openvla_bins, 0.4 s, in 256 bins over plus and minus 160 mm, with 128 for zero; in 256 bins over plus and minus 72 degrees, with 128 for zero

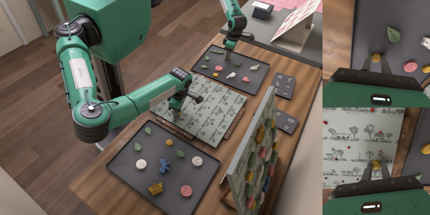R 72 23 990, 0 63 77, -38 71 -59, 26. L 383 -292 1261, 0 63 78, -47 69 -56, 27. Base. Camera 810, 0 -63 -77

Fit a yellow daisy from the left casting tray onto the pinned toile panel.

128 128 128 128 128 128 85 128 128 128 128 128 128 0 128 128 128
